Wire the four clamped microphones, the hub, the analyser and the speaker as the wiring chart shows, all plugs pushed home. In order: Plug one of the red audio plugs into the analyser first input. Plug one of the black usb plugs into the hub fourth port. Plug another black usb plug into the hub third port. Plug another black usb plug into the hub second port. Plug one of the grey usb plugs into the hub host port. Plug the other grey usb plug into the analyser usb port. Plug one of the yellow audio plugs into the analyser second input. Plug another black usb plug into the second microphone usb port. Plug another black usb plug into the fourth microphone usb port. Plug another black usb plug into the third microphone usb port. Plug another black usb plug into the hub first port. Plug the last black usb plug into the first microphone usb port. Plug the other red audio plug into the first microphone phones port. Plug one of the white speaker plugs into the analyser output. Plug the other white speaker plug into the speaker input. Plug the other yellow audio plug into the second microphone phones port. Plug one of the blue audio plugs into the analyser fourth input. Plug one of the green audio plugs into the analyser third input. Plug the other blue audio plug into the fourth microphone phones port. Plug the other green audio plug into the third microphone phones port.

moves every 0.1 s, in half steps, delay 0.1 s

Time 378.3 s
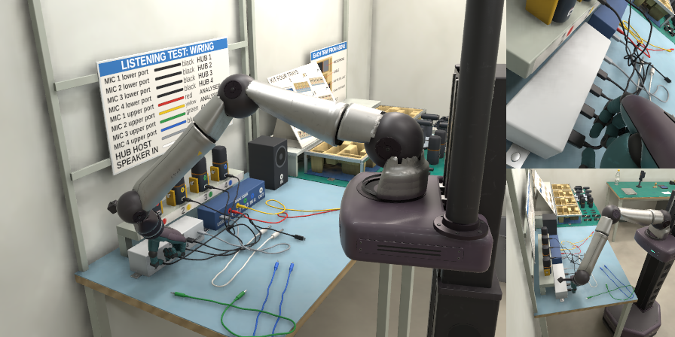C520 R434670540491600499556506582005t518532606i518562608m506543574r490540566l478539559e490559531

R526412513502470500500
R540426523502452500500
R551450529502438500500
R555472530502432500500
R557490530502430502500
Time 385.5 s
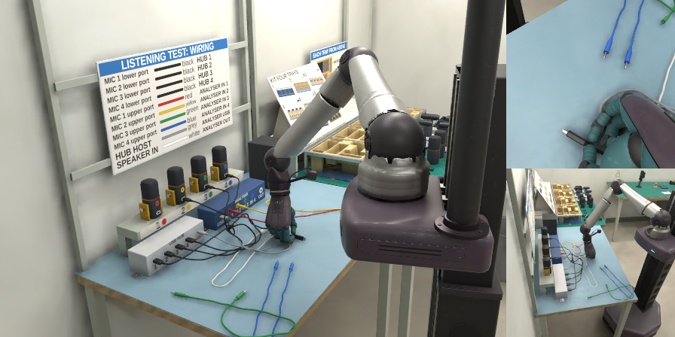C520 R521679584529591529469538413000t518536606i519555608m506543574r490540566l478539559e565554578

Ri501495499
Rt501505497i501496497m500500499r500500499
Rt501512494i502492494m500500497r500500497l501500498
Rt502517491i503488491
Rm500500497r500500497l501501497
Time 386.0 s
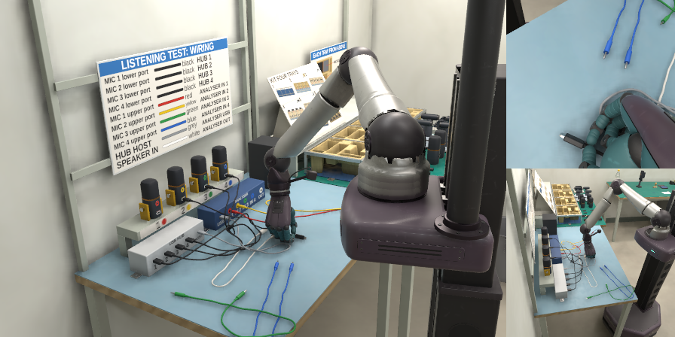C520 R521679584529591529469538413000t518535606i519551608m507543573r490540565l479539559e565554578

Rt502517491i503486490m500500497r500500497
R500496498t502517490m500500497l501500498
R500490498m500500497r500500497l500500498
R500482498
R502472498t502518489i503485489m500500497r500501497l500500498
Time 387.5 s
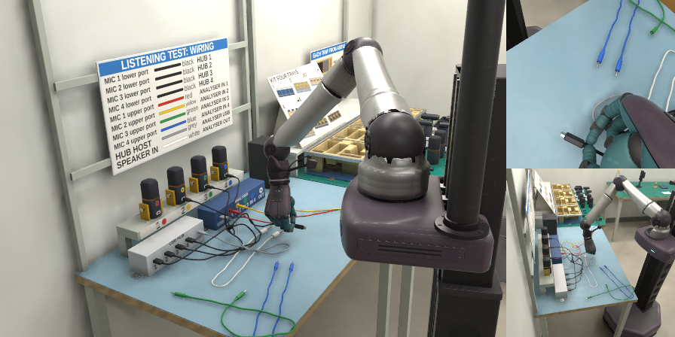C520 R521672584528592526469535411000t518536607i519551608m507545563r490542556l478542551e568550577

R505544503482500507500t502517489r499501500
R504532501489500506500t502513493i502491493m500499503r500500501l500499501
Rt501503497i500502497m500498507r500499504l500499503
R502506498498500502500t500496500i499510499r500499506l501497506
Rt500494501i499510500r500499505l501498507
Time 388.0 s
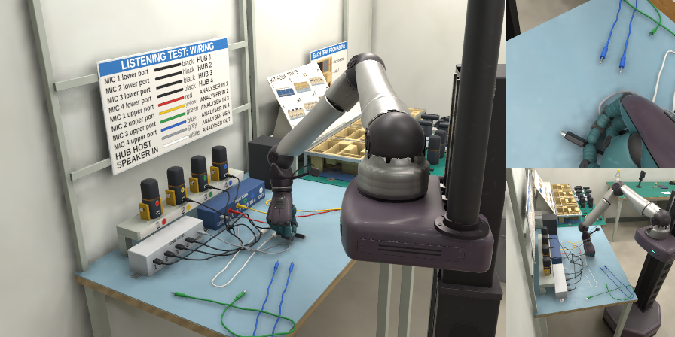C520 R521678584524595519468526409000t518537606i519555606m507543569r490541560l478540554e570558579

Rt500494501i499508502m500500502r500500502
R500498498t500498500m499500505r500500502
Ri500501500r500500502
Ri500499500r500500502
R500500498r500500502
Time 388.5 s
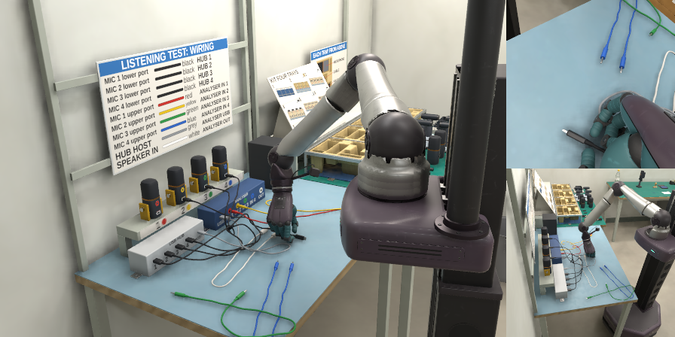C520 R522678584524595518468526409006t518532607i518563608m506543574r490541564l479539559e570559579

R500502498i500499500
R500504498r500499501
R500504498
hold
hold
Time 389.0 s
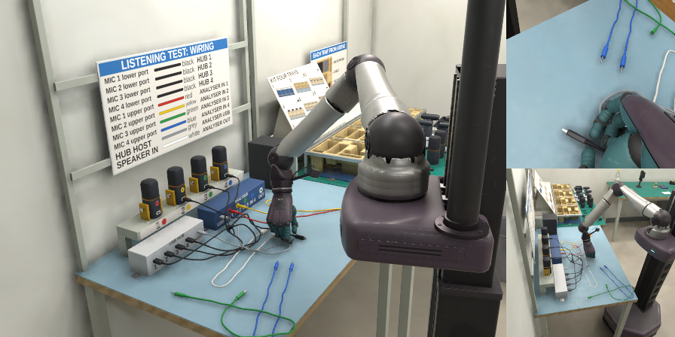C520 R521679584524595518468526409006t518532607i518562608m506543574r490540566l479539559e570559580

hold
R502502498
R504504499
hold
R502502498
Rt500505500i500495500
hold
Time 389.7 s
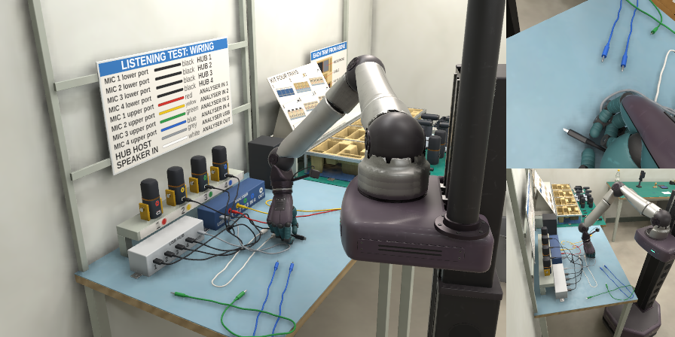C520 R522680584524595518468526409006t518532607i518562608m506543574r490540566l479539559e570560580

Ri501495500
Ri501495500
Rt500501500i501495500
Rt500501500i500495500
Rt500501498i500496498
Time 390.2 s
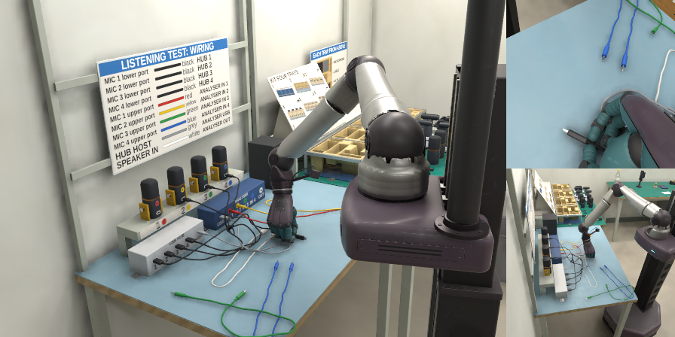C520 R522680585524595518468526409000t518536607i519555609m506543574r490540566l479539559e570560580

Rt501508495i502491494m500500498r500500498l500501498
Rt502515491i503486490m500500497r500500497l501500497
Rt502515491i502485490m500500497r500500497l501501497
Rt502514492i501486491m501500497r500500497l501501497
Rm501500497r500500497
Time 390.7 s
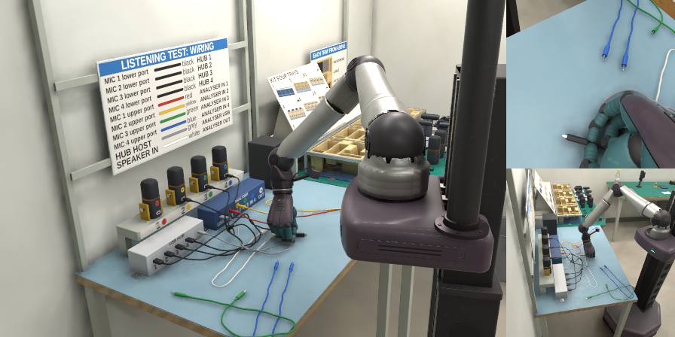C520 R522680585524595518468526409000t517538605i520552607m506543571r490540563l479539557e570560580

Rm500500497r500500497l500500498
R500494498m500500497r500500497l500500498
R500490498
R500482498t502514492m500500497r500501498l500501498
R502472498
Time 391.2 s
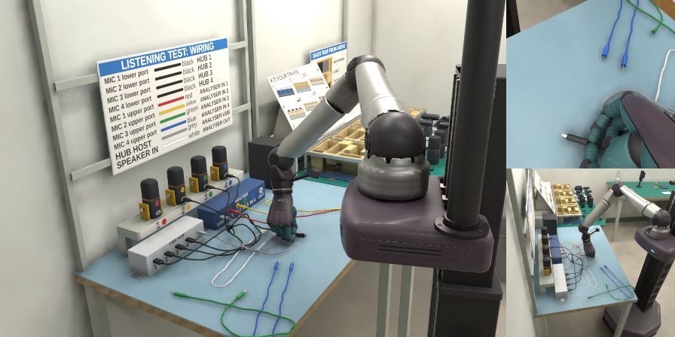C520 R522679585524595518468526409000t517538605i519552607m507543566r490540559l479540553e570559580

R502458498e516472493
R502448498m500501498r499501499l500501499
R501458496
hold
Rm500501499r500501499
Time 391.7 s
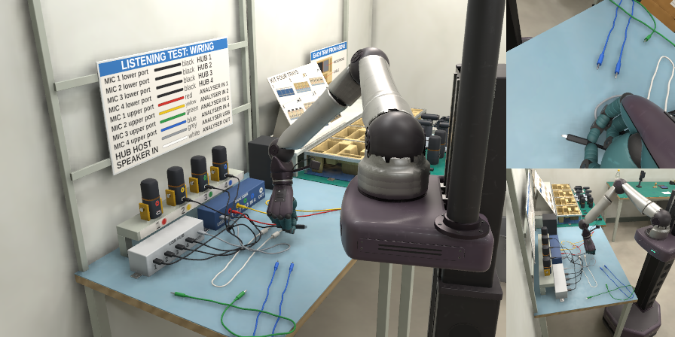C520 R522672585524595519468526409000t517538605i519552608m507544563r490542557l478542551e572554578

R500496498
hold
hold
R500516498504500499500
R500534498509500498500
R501546496511500496500
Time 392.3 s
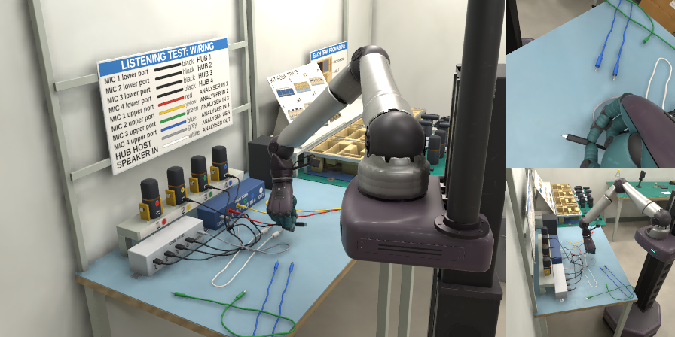C520 R522672585525595519468527409000t517538605i519552608m507545562r490542556l478542551e571554578

R501544496511500496500
R501530496t502510495i502491494m500499503r500500502l500499501
Rt501501499i500502498m500498507r500499504l501499503
Rt501495501i499509500m500499510r500499506l501497506
Rt501493501i499509500m500500505r500499504l501498507
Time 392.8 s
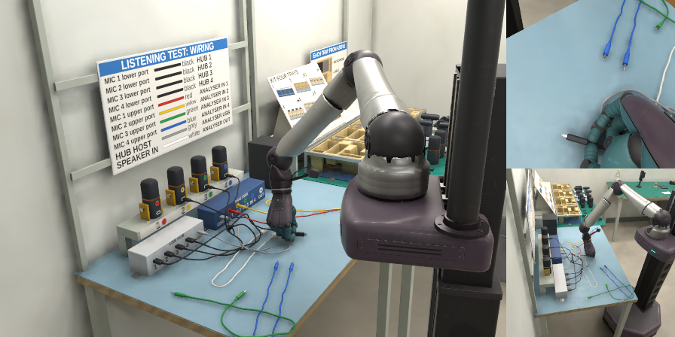C520 R522679585527593524468532411000t517538605i519555607m507543567r490542559l478541553e568556579

Ri499508501m500500502
Ri500503501m500500502r500500502l500500502
Rt500500501r500500502l500500501
Ri500499500m500500503r500500502
Rr500500502
